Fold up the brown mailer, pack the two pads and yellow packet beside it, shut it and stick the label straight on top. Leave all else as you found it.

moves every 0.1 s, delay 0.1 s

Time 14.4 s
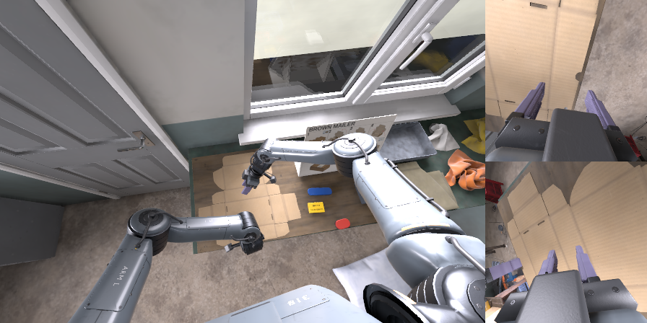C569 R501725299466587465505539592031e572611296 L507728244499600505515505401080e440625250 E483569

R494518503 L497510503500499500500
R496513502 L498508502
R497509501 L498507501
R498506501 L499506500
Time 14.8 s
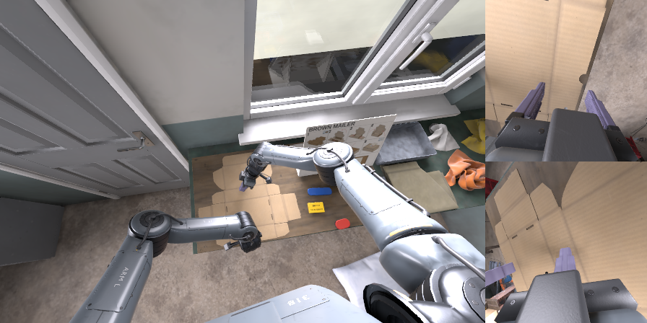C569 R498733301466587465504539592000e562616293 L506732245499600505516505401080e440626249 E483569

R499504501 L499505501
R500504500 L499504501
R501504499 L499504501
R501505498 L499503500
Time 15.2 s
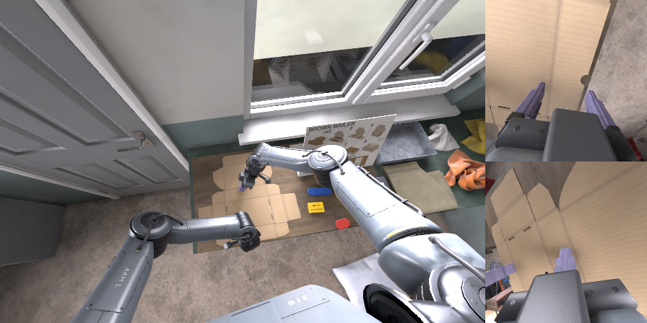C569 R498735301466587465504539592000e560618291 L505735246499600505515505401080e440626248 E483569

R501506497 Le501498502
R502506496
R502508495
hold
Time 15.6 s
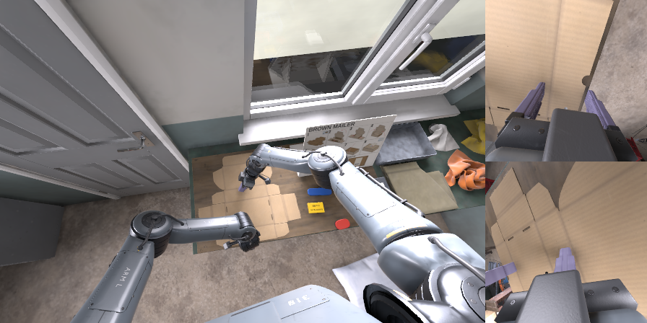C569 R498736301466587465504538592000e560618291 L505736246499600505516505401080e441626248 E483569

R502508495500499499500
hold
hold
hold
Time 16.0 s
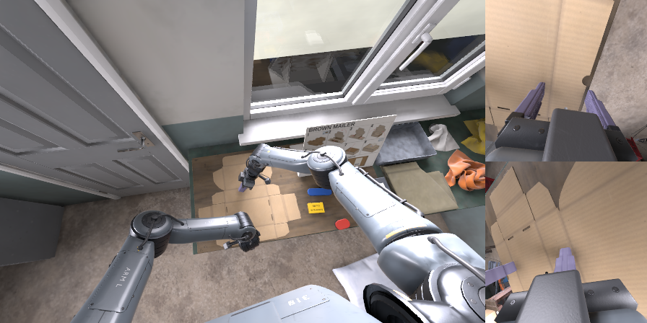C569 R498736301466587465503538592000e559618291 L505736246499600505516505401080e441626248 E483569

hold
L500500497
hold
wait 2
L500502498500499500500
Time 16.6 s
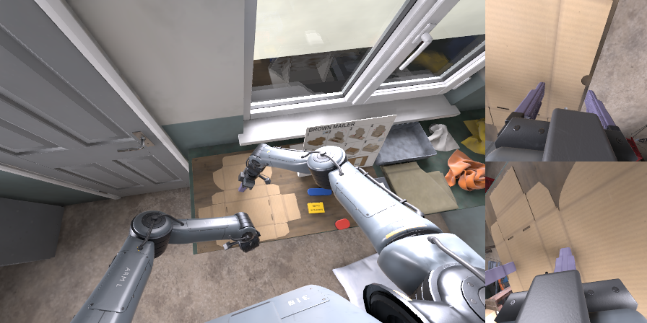C569 R498736301466587465503538592000e559618291 L505736246499600505516505401080e441626248 E483569

L500505499501499500500
L499504502
L499501505
L499501506
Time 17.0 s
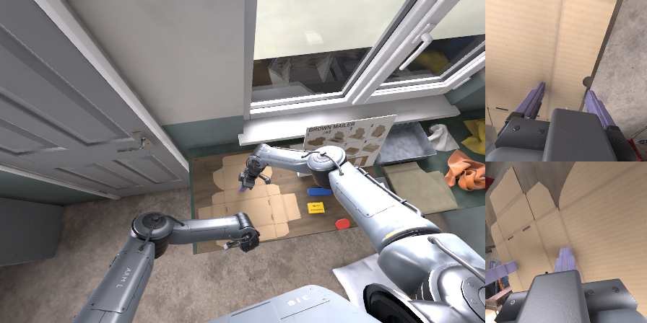C569 R498736301466587465503538592000e559618291 L505737247499600506516506402080e441627248 E483569

L499500505
L500499503503500500500
L500496503507500501500
L500493502512500502500
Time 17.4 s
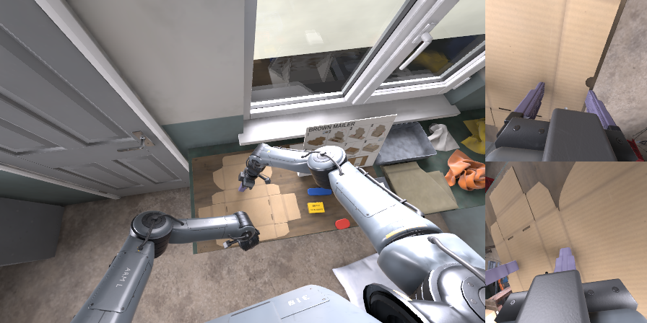C569 R498736301466587465503538592000e559618291 L504737247499600507516507402081e441626248 E483569

L499491502515499503500
L499488503517499503500
L499487503519500503500
L499486503519500503500e509502500
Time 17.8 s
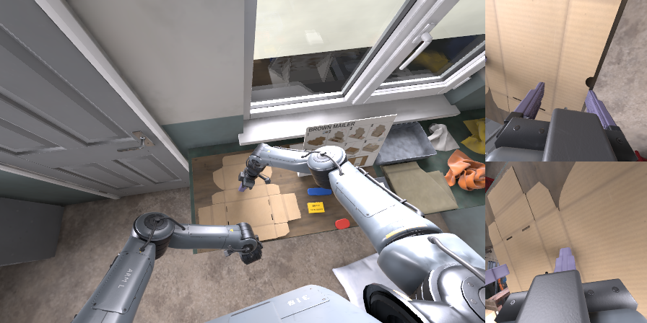C569 R498736301466587465503538592000e559618291 L504732247495596529515529406082e441627247 E483569

L499486504518500503500
L499487506517500503500
L499489507517499503500
L498491510517499503500
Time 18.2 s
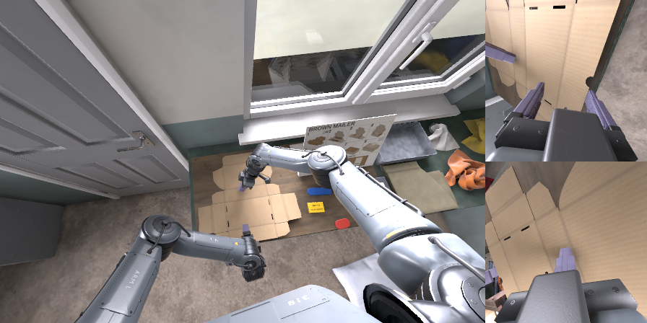C569 R498735301466587465503538592000e560618291 L505727247492586550513551415082e444629246 E483569

L498493514516500502500
L498496514512500502507
L498498514508499501500
hold
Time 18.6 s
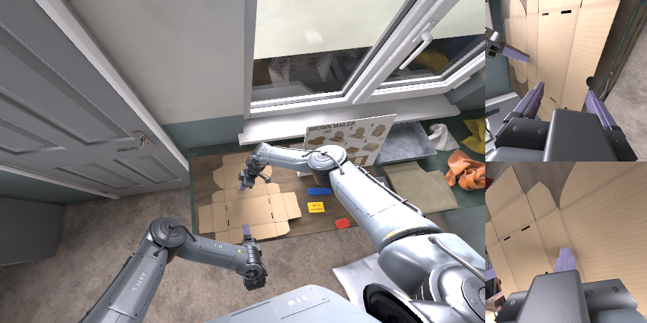C569 R498735302466588466503537593000e560617292 L505725247490578562512562423083e448631244 E483569

R502508491
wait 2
L497486513502500499500
L497473515499501497500
L496466520495503494500
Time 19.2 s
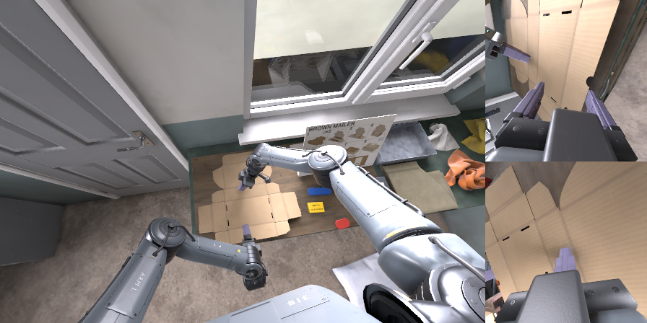C569 R498735302466588466503537593000e560618292 L505722248491579561512561422083e445630245 E483569

L495465524493504492500
L495466526491505489500e471454533
L497467521488506487500
L495468526488506487500
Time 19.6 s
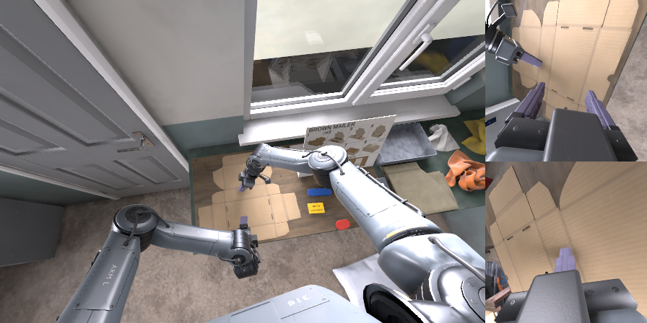C569 R498735301466588466503537593000e560618291 L503708256504586551515550415080e431618253 E483569

L494470528489505486500
L495472532490505485500
L495474536492505484500
L494477539496505485500
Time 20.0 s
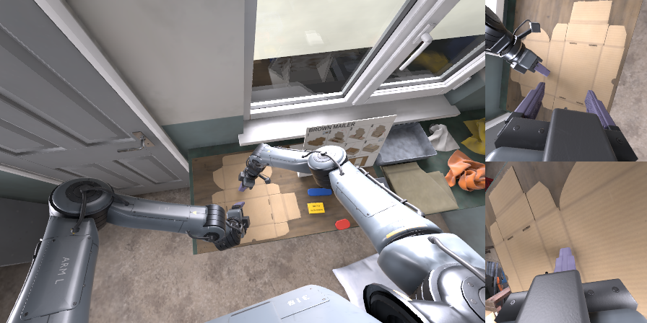C569 R498736301466588466503537593000e560618291 L500695270525590535516532407080e416594262 E483569

L493481540499504487500e472480490
L493485540500503488500e480487491
L493490539501503488500e484494491
L493495535501503489500e489500492
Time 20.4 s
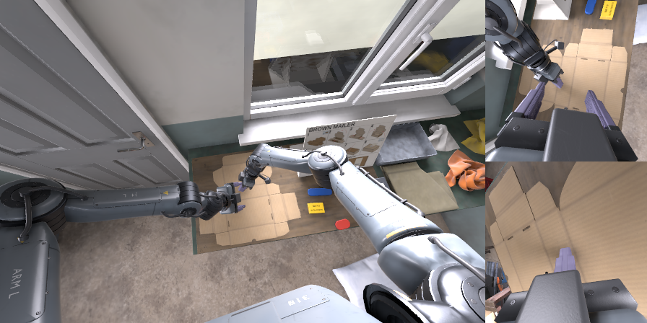C569 R498735301466588466503537593000e560618291 L498686288545584530516526405080e403585258 E483569

L494498530501503490500e493503494
L496500518501502493500
hold
hold
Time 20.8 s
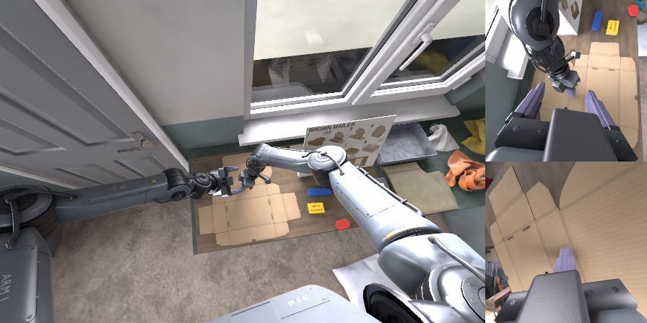C569 R498736301466588466503537593000e560618291 L495685301557576529516525404080e400585255 E483569

hold
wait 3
L501502497
hold
hold
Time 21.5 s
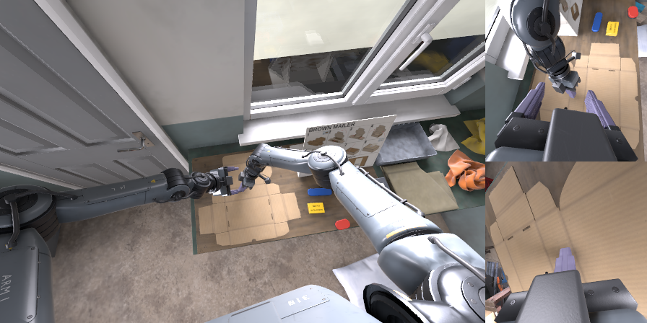C569 R498736301466588466503537593000e560618291 L495685301558576530516525405080e400586255 E483569

hold
L503510478501498504500
L507519457502497508500
L509523448502496509500e500527490
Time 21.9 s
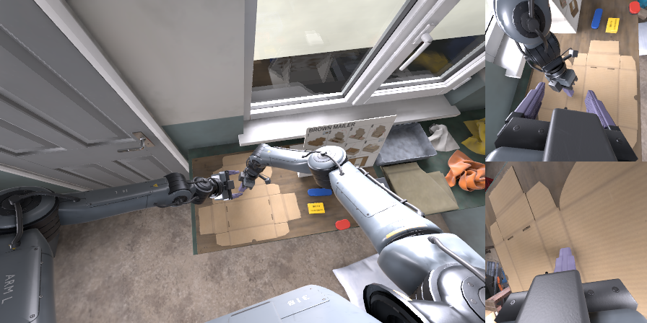C569 R498736301466588466503538593000e560618291 L496688295554578531516527405080e400587255 E483569

L509522450502496509500e504530491
R502506491 L509522449502496509500e507533489
R502505490 L509521450503496509500e508536486
R502505487 L508522450503496509500
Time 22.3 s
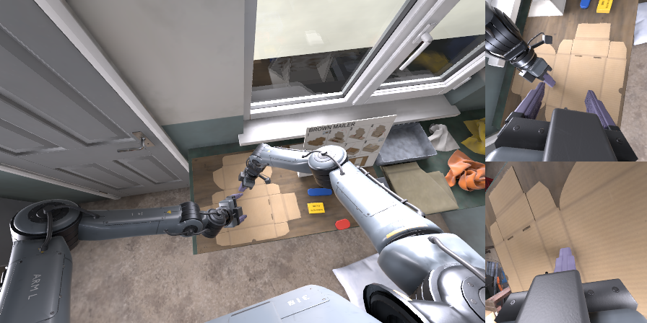C569 R498736301466588466503537593000e560618291 L500697274541583537518533407080e402599251 E483569

R503505485 L508522451502497509500
R503505484 L508521450502497509500e526528497
R503505483 L508522451503496510500e534526501
R503505483 L508525456503496510500e540528500
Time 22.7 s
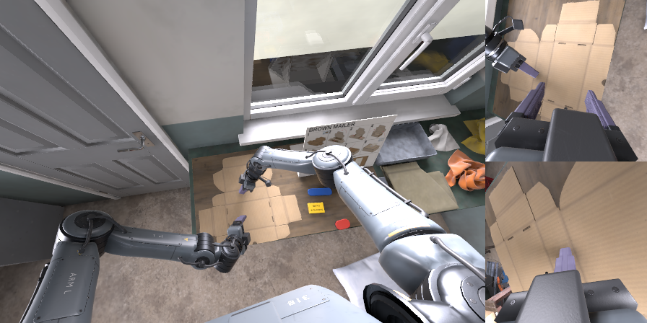C569 R498735297466588466503537593000e563618291 L503706252527587542518539410080e409613247 E483569

R504505485 L507528462503495511500e541530494
R503506488 L505531472504494514500e539533485
R502508491 L504532480504494516500e537534477
R502508492 L503535487504494515500e533531473
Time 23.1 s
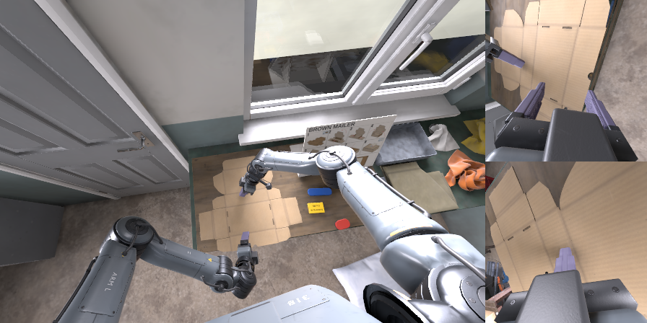C569 R499735295466588466503537593000e565618291 L506719238507587549516547413080e427626244 E483569

L502536491503495512500
L500531496501497507500
L499523501
L499512501
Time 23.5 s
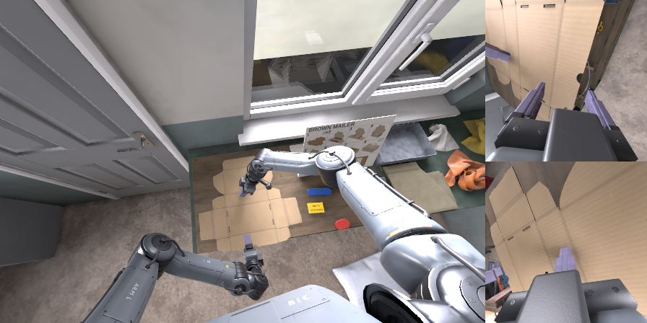C569 R499736295466588466503537593000e565618291 L507733236491585552514553416080e440637234 E483569

L500504498
hold
hold
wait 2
L500499498
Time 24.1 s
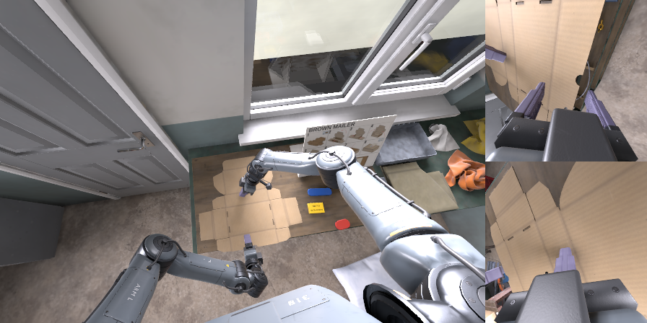C569 R499736295466588466503538593000e565618291 L507735237491585552514552416080e441638233 E483569

hold
hold
hold
L498504505501501500500
L497507512
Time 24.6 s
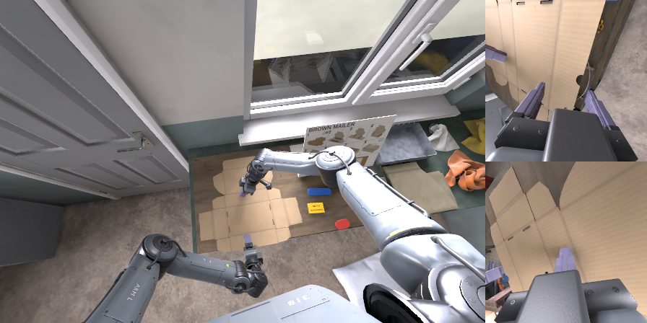C569 R499736294466588466503538593000e565618291 L507735237491585552514552416080e440638233 E483569

L498505513
L499500508
L499490503502500500500
L499481500503500500500
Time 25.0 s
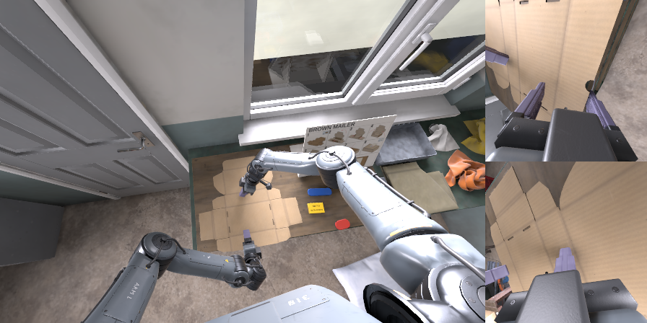C569 R499736294466588466503538593000e565618291 L506736242491585553514553417080e440637235 E483569

L500475501502500500500
L499472503
L498470506499501498500
L497470509497502496500
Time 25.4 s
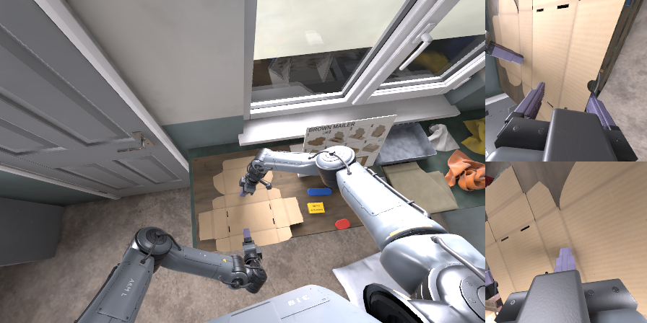C569 R499736295466588466503538593000e565618291 L505726244492583555514556418080e436634238 E483569

L496470512494503494500
L495470516492504492500
L493470520492504490500
L493470523493505488500
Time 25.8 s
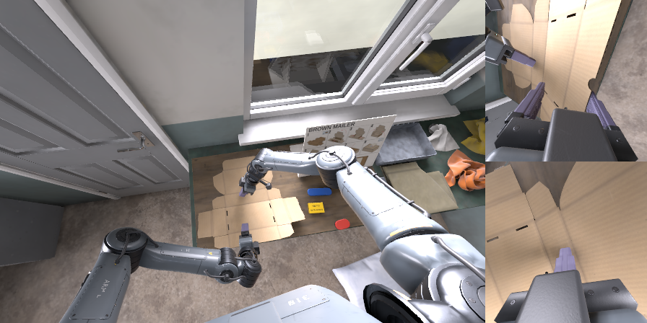C569 R499735295466588466503538593000e565618291 L504712249502588548515547413081e420630237 E483569

L492472527493505486500e462499464
L491475529493505486500e473500469
L489477533494504487500e481495484
L488479535494504487500
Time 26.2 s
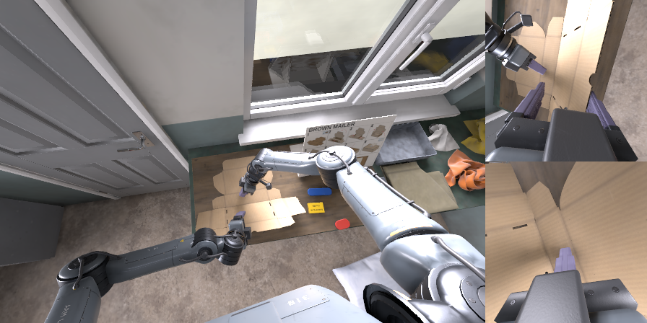C569 R499735294466588466503538593000e565618291 L501700260522590537516534407080e404630222 E483569

L488482538497504487500
L487486540500503488500
L486491541501503489500
L486495543502503490500
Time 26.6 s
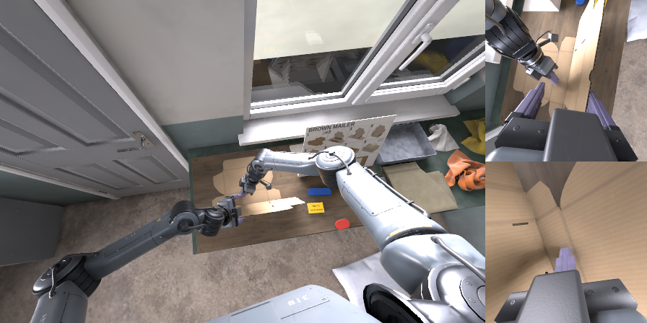C569 R499736294466587465503538593000e565618291 L497691276542586530517525405080e398625223 E483569

L488499540502503490500
L491500534502503490500
L494501520501502493500
hold
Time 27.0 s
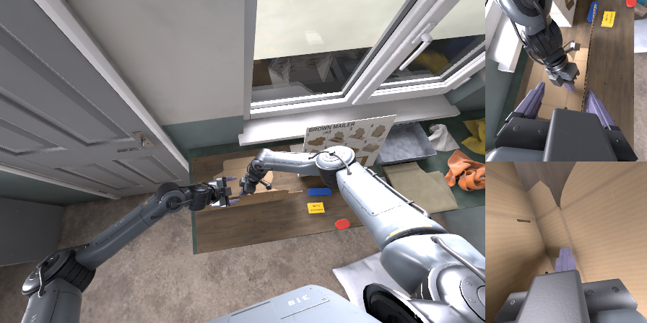C569 R499736294466587465503538592000e565618291 L492689293556578529516525404080e397622225 E483569

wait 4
L500501499
hold
hold
L503499482506501501500
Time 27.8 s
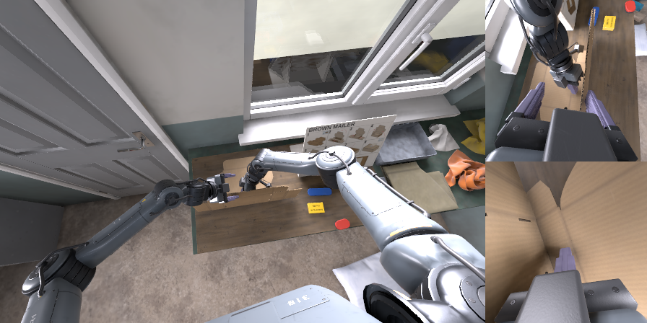C569 R499736294466587465503538592000e565618291 L492689295558576529516525404080e397622225 E483569

L505497465512501502500
L506499455513501502500e484504462
L506501456514500502500e487504461
L507505457514500502500
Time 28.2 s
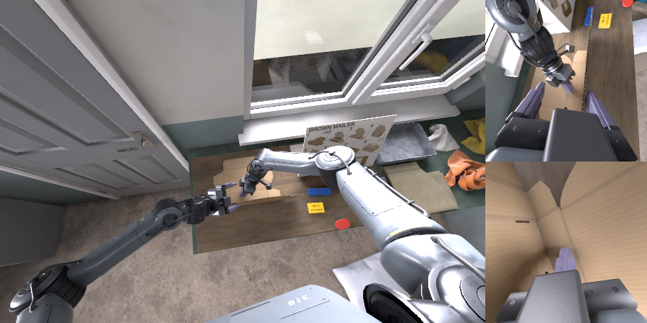C569 R499736294466587465503538592000e565618291 L493689284557573538514538408080e392623215 E483569

L507509456514500502500
L507513458514500502500
L506517459514500502500
L505521462514499501500
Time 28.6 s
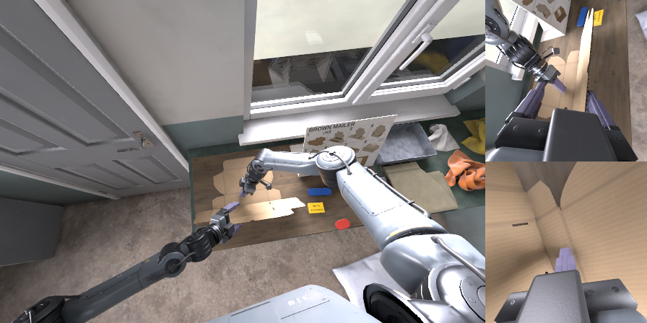C569 R499735294466587465503538592000e565618291 L496692265554565553512556418080e390626197 E483569

L505525464513499501470
L505528466508500501500
L505529471
L502523486
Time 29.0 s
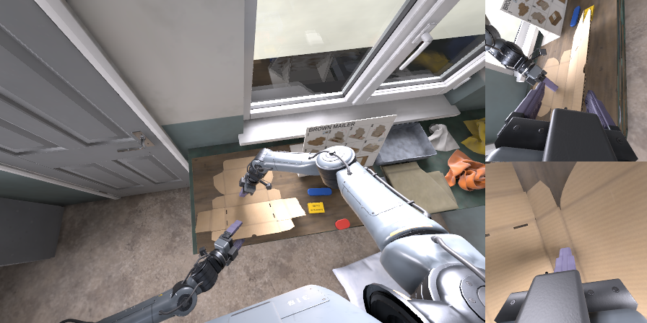C569 R499735294466587465503538593000e565618291 L499703250553556563511570429080e396632184 E483569

L500514500
L498507504
hold
hold
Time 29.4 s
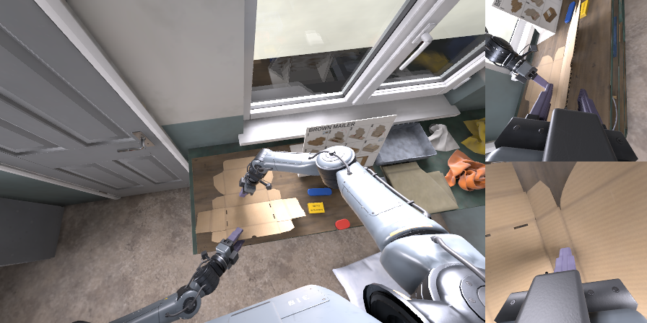C569 R499735294466587465503538592000e565618291 L499709248553556564511570429050e399634183 E483569

L500500498499500500460
L500500498499500500460
L500500499500500500460
hold
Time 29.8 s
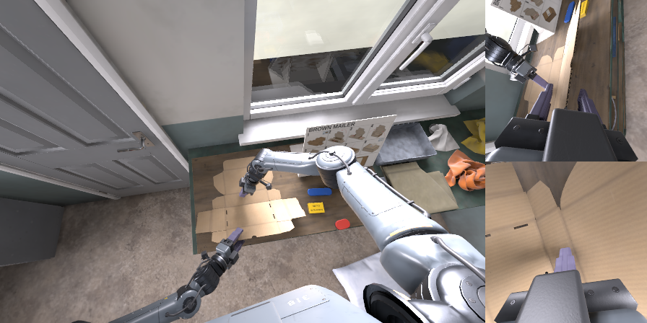C569 R499735294466587465503538592000e565618291 L499710247553556563511569429050e399634183 E483569

hold
L500500498500500500460
L500500498500500500473
hold
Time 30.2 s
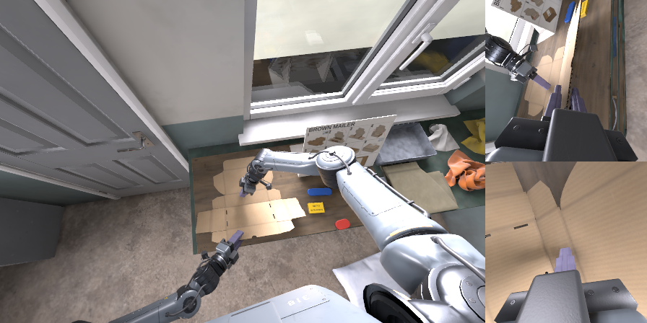C569 R499735294466587465503538592000e565618291 L499709248553556564511570429013e399634183 E483569

hold
hold
hold
hold
L501504496491500499500
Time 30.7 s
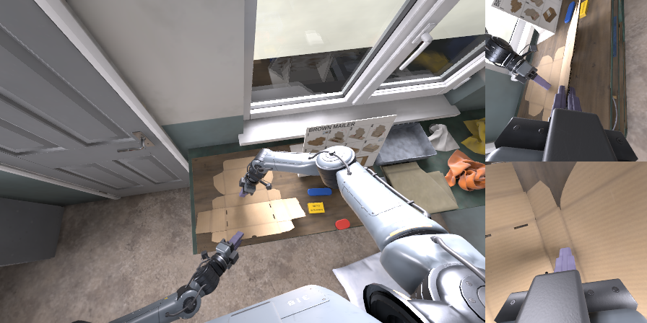C569 R499735294466587465503538592000e565618291 L499709248553556564511570429007e399634183 E483569

R503504494 L501507495483500498500e493495513
R505485494 L501508496481500497500e492495517
R510466494499501500500e532479514 L501510497480500497500
R517463500498507502500e544479511 L500511499479500497500
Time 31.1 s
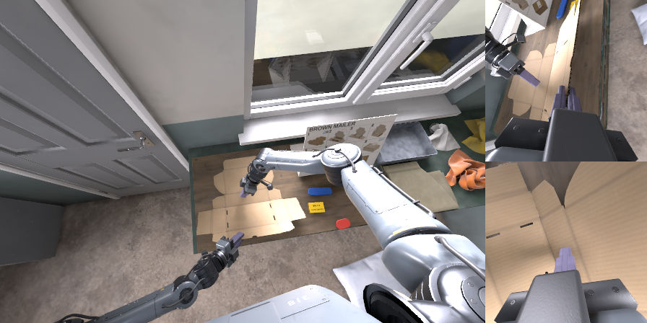C569 R500731292467587465503538592000e568617293 L499712246555567550513553416008e397632187 E483569

R523474503497512504500 L500511501480500497500
R528486500495515505500 L500512500480500497500
R529493500495517506500 L500512500479500497500
R530496502495517506500 L499512502479500497500
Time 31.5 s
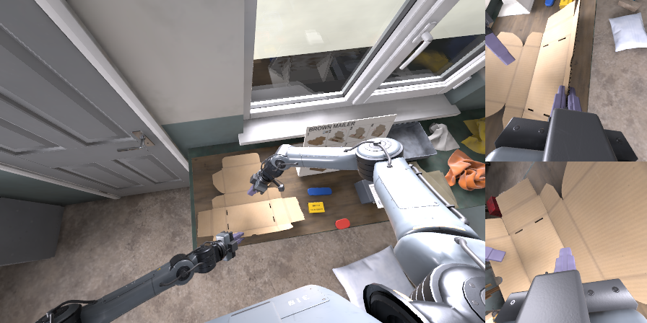C569 R510721293455584468518543588000e589610294 L499716246558576530515527405008e395631195 E483569

R531496502495517505500 L499512503480500497500
R530496502495517505500 L499512504480500497500
R530496502496517506500 L499512504480500497500
R530496502496517506500 L499512505480500497500
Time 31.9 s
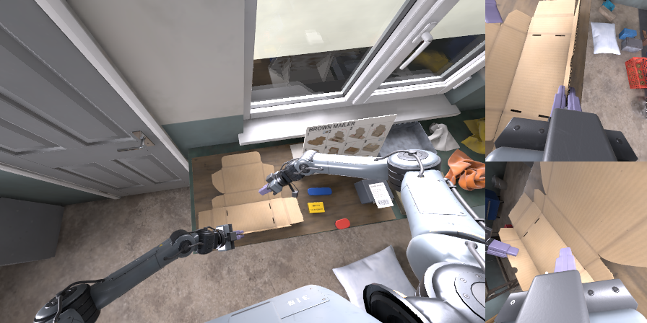C569 R523719294442578476536551578000e607610285 L499721248561579507515498401007e399632204 E483569

R530496502495517505500e529492481 L499512505480500497500
R530496503495516505500 L499512505480500497500
R530496503496516506500 L499511506481500497500
R531496502496517506500 L499511505481500497500
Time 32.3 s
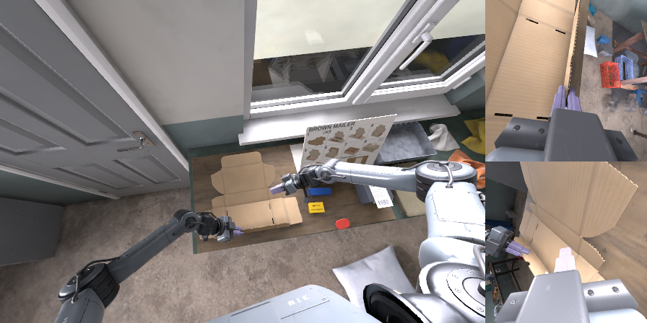C569 R537717296431571487550560563000e621607277 L499726250565575485514469406007e406634215 E483569

R531497502496517506500 L500510505481500498500
R530501504496517505500 L500508505481500498500
R527506505496517505500 L499506504481501498500
R516513505496515505500 L500506503483501498500
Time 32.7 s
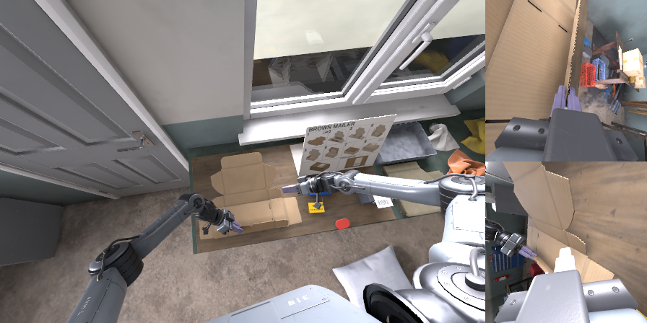C569 R550716297424565502559567545000e630604267 L498729252568564465513443419007e419635228 E483569

R504518505497512504500 L501506500486501498500e549492532
R497520505497511504500 L500505500489501498500e553490528
R497520504497511503500 L499504503494500500500e540493517
R497517503498510503500 L499504502
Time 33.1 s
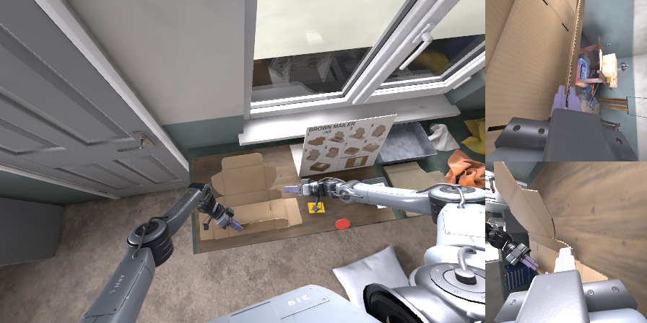C569 R552724299421560513561573530000e629611263 L498731253570554453510427432007e440631242 E483569

R496510502499506502500
hold
R500500501
hold
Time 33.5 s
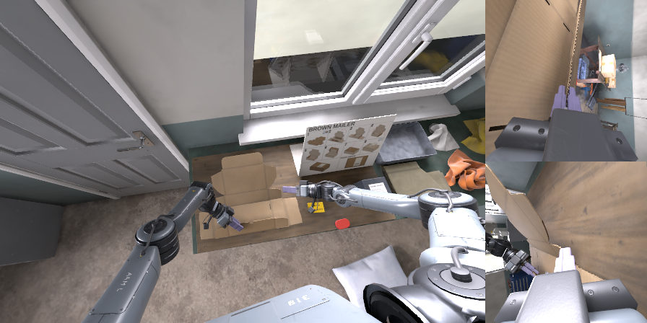C569 R551728300421559518562575524000e626616261 L498731254570553453511427433007e445631244 E483569

L498503499501501500500
R499501501
R499506507
R498511513
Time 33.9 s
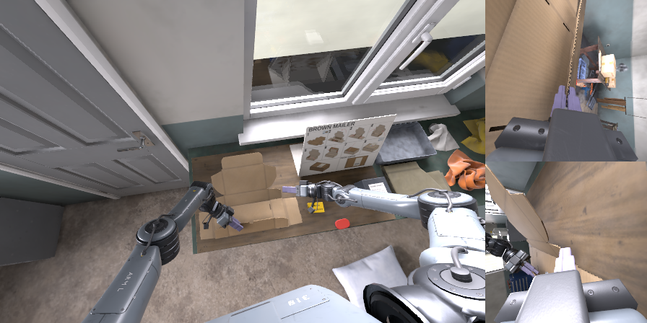C569 R551728301421559518562575524000e626616261 L498731254570553452510427433007e445631244 E483569

R497513516
R495513514
R486509505
R479505497499499499500
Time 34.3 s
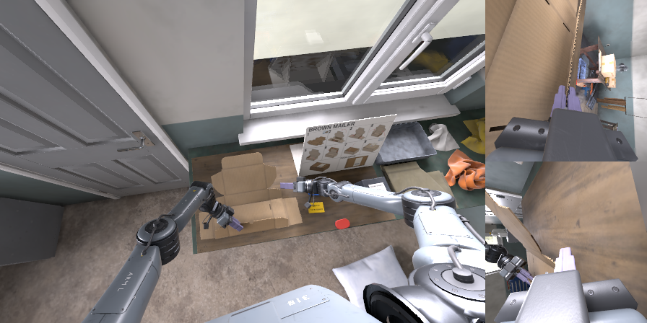C569 R549734307421559518561575524000e620621263 L498731254570553452510427433007e445631244 E483569

R489502491497498499500
R502498487494498499500e504492506
R504489477491496498500e513482507
R498481470489494496500
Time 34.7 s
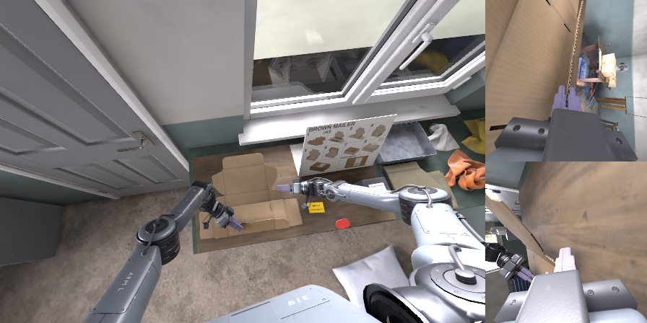C569 R546733302422561512562576521000e618621264 L498731254569554452510427433007e445631244 E483569

R491482470489495492500 L500502499
R484486476491496488500
R479491480492496485500
R478495483492497484500
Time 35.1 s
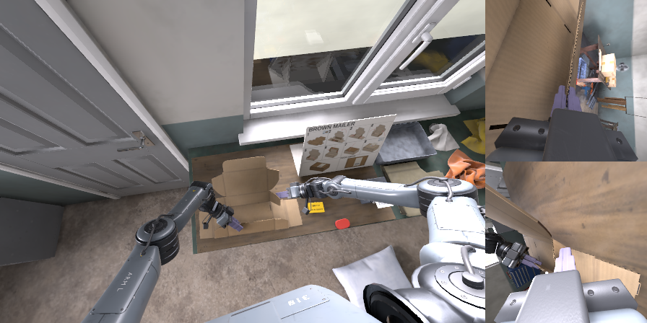C569 R541726291431572497571569514000e624612268 L498731254570554452510427433007e445631244 E483569

R478497488492497484500
R479499493492496484500
R478502498493496485500
R478506502493496485500
